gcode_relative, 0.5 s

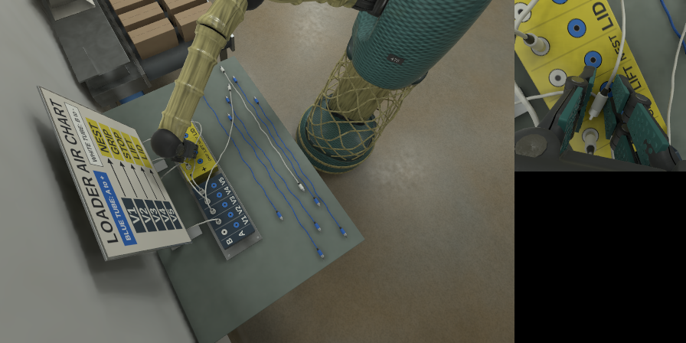R 849 -541 907, -33 -9 -94, -25 97 0, 22. Base. Camera 1116 -165 1809, -32 -12 -94, -45 89 4

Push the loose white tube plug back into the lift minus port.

G91 G1 X0.3 Y0.3 Z6.3 A0.0 B0.0 C0.0 S0.3
